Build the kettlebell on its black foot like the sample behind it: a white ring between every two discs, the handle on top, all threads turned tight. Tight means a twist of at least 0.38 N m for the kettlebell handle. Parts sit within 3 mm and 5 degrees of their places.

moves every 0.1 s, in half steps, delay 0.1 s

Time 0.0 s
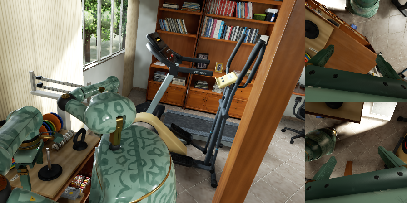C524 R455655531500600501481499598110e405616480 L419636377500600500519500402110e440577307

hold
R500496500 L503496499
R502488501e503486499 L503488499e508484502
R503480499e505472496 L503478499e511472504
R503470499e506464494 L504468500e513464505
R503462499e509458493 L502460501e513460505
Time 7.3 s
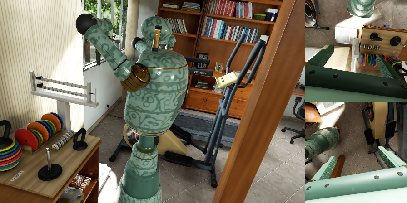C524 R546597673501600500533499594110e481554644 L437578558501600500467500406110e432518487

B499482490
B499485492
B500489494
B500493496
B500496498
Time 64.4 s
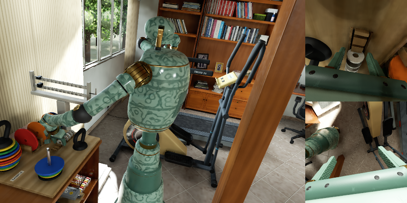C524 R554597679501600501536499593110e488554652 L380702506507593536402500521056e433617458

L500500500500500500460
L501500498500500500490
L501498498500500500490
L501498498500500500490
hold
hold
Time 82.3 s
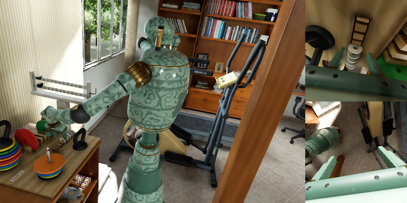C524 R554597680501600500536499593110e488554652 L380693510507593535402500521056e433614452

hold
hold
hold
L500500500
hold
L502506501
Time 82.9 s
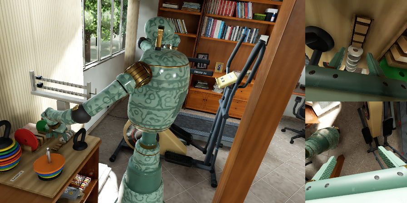C524 R554597680501600500536499593110e488554652 L380695510507594535402500521056e433616454

L501516505
L504524509
L503528511
L502524508
L502514504
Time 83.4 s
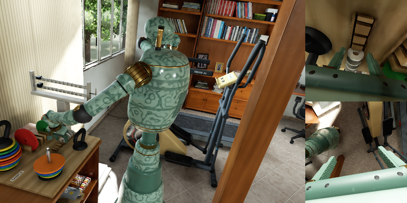C524 R554597680501600500536499593110e488554652 L381701512507593535402500521056e433618458

L502506501
L500502500
hold
hold
L500498500500500500460
L500500500500500500460
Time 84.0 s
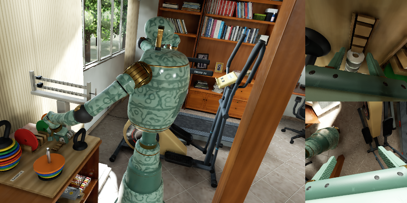C524 R554597680501600501536499593110e488554652 L381702513507594535402500521056e433619460

L500500500500500500460
L501500498500500500490
L501500498500500500490
L501500498500500500490
hold
hold
hold
L500500500
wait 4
L500502500
hold
hold
hold
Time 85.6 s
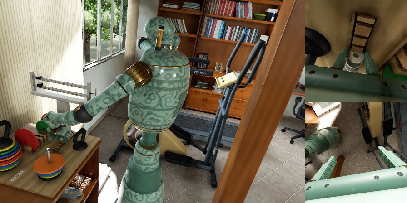C524 R554597680501600501536499593110e488554652 L381702513507593535402500521043e433619461

L502488501
L501468498499502502500
L500442493493508508500
L501424487486516515500
L503422476477524523500
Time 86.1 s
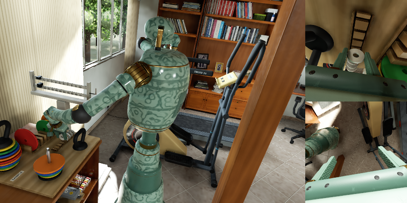C524 R554597680501600500536499593110e488554652 L381693512504595531403496525043e433616455

L500424468471530529500
L500428461469532533500
L501430454468532535500
L503434448468532535500
L505438445467530536500
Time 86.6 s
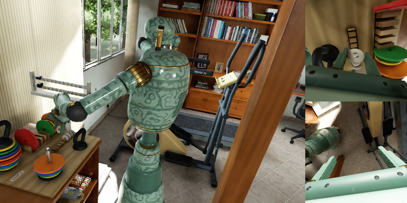C524 R554597680501600500536499593110e488554652 L382671500476597504421478557043e434603438

L505444440467530536500
L506450434467528536500
L508458428466528538500
L510468424466526538500
L509478422465524540500
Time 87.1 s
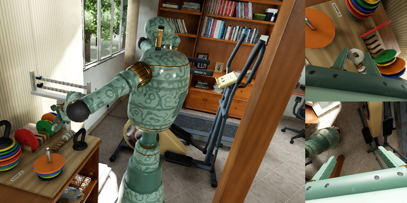C524 R554597680501600500536499593110e488554652 L383659483445583488446476580043e439596426

L511486418465524540500
L514496418463524539500
L514504418463522539500
L515514416466520538500
L516520421468518535500
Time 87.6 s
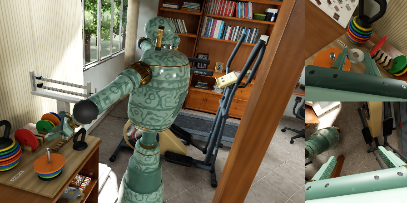C524 R554597679501600500536499593110e488554652 L387658461416551480471490595043e450590415

L515520439478512522500
L510516459489506510500
L505508480
L501502494500500500490
L500498500500500500490
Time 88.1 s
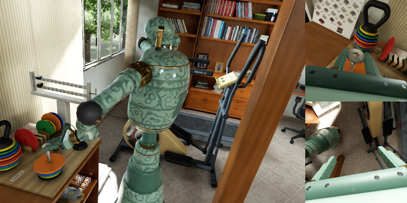C524 R554597679501600501536499593110e488554652 L389662448408535481479500598041e455590412

L500498500500500500490
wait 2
L502506501
L503512499
L503520499
L501528498
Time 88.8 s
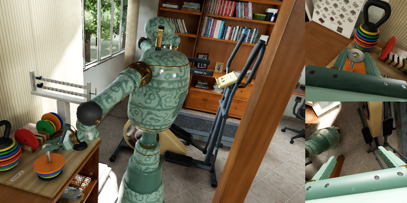C524 R554597680501600501536499593110e488554652 L390664448408535481479500598041e455590412

L500534500
L500540500
L502556501
L502568501e491546527
L500560500e491540527
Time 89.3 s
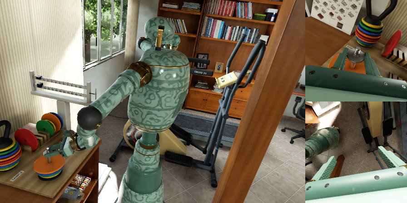C524 R554597680501600500536499593110e488554652 L390675448408535481479500598041e454598416

L500544500
L503526499
L503512499500500500510
L500504500
hold
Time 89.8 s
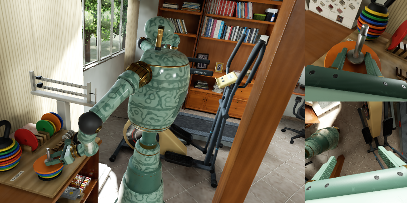C524 R554597679501600501536499593110e488554652 L390686448408535481479500598051e453606421

hold
hold
L511488502
L522476506499500497500
L531456518501498491500
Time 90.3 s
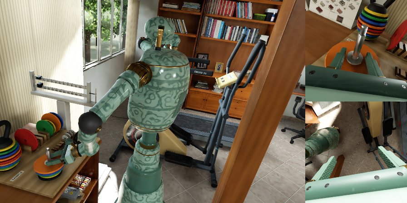C524 R554597679501600501536499593110e488554652 L391684449409536481479500598051e453605420

L533434531501496482500
L514420548502498473500
L489418561504500470500
L459426569503506472500
L433442570505514473500
